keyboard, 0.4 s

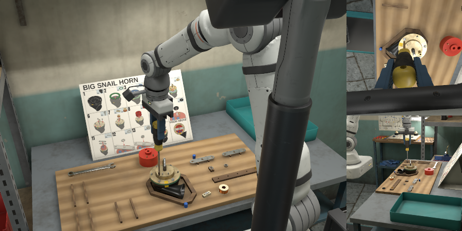R -55 585 923, -2 100 -2, -51 1 86, 31. Base. Camera 1704, -1 50 87, 100 1 0

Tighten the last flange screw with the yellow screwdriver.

> d4 r1 w1 q23 x10
